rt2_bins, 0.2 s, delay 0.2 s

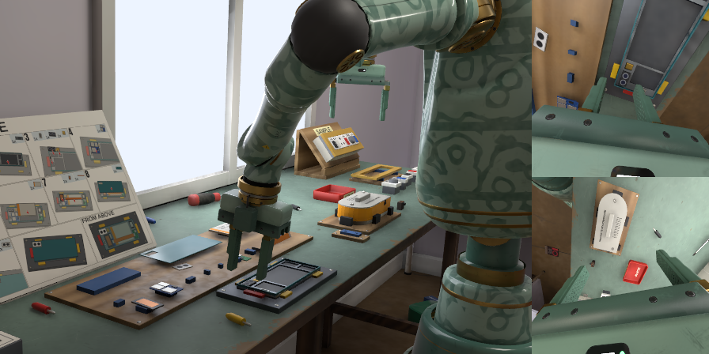R 384 -199 257, 0 1 -100, 88 48 0, 110. L 317 391 48, 12 0 -99, -99 -8 -12, 44. Camera -214 1259 415, 49 -85 -20, -86 -51 5

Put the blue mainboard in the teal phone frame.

0 128 128 128 128 128 128 0 142 143 132 124 132 184 153
